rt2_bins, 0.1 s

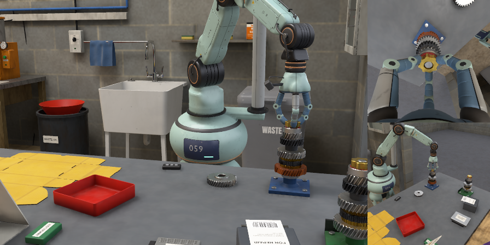R 394 349 213, 0 0 -100, -100 -10 0, 33, tips 0 -24 145, 21 13 145, -21 13 145. Base. Camera 1669 333 487, -95 -24 -22, -24 97 -1

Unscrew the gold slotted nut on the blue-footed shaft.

0 128 128 128 128 128 147 222 128 115 139 141 136 146 114 137 146 128 128 128
